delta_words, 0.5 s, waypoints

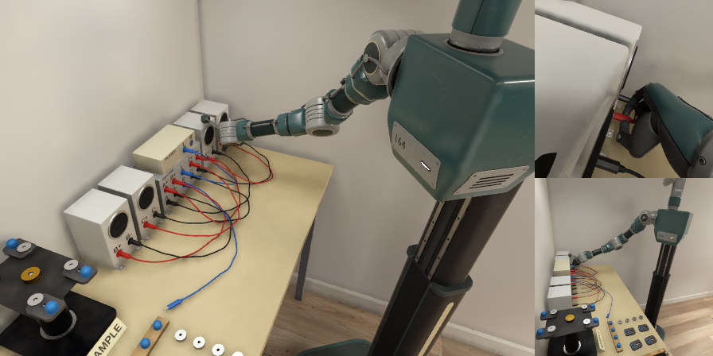R -125 746 1187, -30 90 31, 38 -18 91, 0, tips 16 36 105, 19 57 108, 6 45 63, -10 43 56, -22 42 51. Base. Camera 776, 3 60 80, 100 -4 0

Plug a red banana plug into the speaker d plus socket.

R up 1 away 2 tipaway 0t502508496i502491496m500500500r500500500l500499500 B500500502
